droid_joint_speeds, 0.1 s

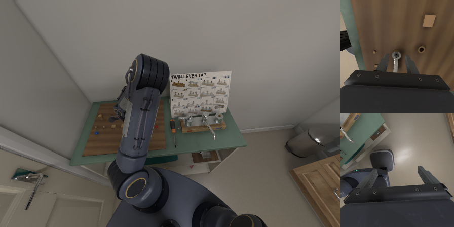R joints 28 -6 23 82 -18 101 -9, 331 -350 1287, 0 0 -100, 0 -100 0, 110. L joints -20 44 -78 123 51 39 33, 294 404 917, 0 0 -100, 87 49 0, 43. Torso joints 576. Base. Head 25 52. Camera 40 32 1584, 56 27 -78, 43 -90 0

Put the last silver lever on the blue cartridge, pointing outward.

[0.00, 0.00, 0.00, 0.00, 0.00, 0.00, 0.00, 0.00, 0.03, 0.02, 0.04, -0.01, 0.02, -0.02, -0.01, 0.61, 0.000, 0.000, 0.000, 0.00, 0.00, 0.00]
